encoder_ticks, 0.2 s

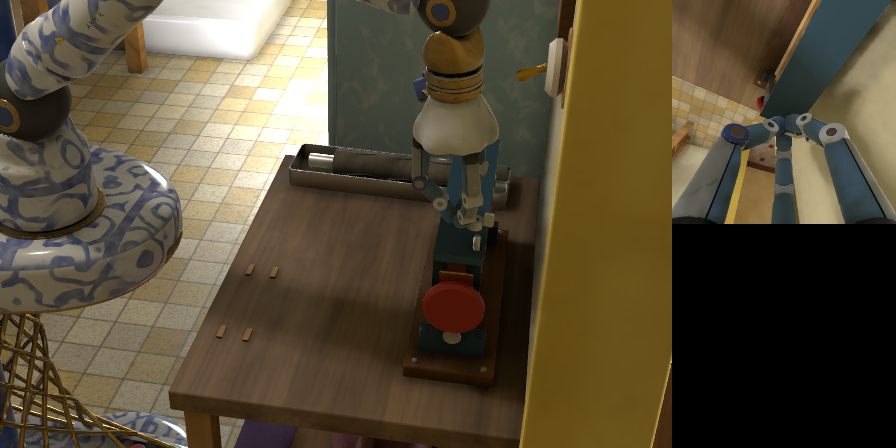R joints 7 40 -7 60 6 76 -14, 639 -100 220, 8 1 -100, 100 2 8, 1, tips 0 -6 146, 8 4 146, -9 5 146. Torso joints 473. Base. Camera 726 -1081 840, -19 82 -55, 97 22 0
2124,2501,1971,2729,2113,2917,1888,1,0,-6,146,8,4,146,-9,5,146,473,0,0,2048

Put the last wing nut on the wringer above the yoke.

2130,2513,1974,2720,2117,2908,1880,0,0,-1,144,-1,0,141,1,1,141,473,0,0,2048
